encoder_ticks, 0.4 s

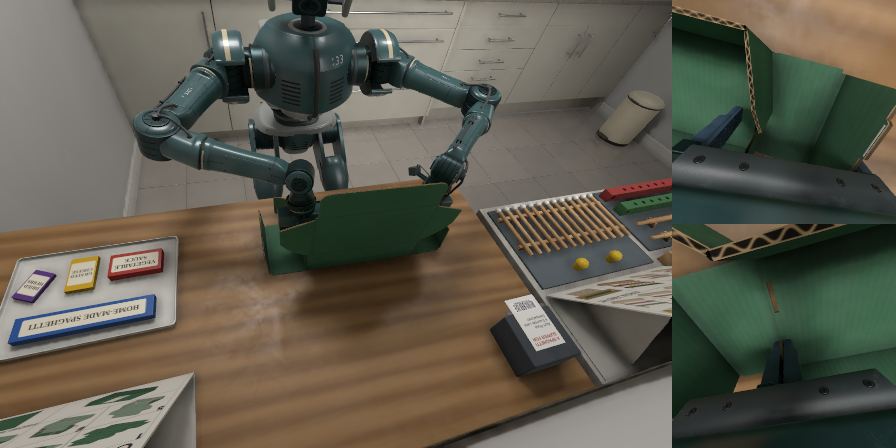R joints 90 32 -100 102 -106 76 -104, 494 -105 17, 25 -1 -97, 4 100 1, 2. L joints 88 47 -94 95 92 -81 46, 489 212 27, 0 -9 -100, 4 99 -9, 110. Torso joints 242. Base. Camera 957 -219 712, -59 25 -77, 27 96 10
3077,2411,914,3211,843,2918,861,2,3053,2581,981,3131,3095,1124,2569,110,242,0,0,2048

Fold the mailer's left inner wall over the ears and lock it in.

3074,2412,904,3221,818,2905,878,0,3081,2581,998,3132,3136,1108,2566,110,240,0,0,2048
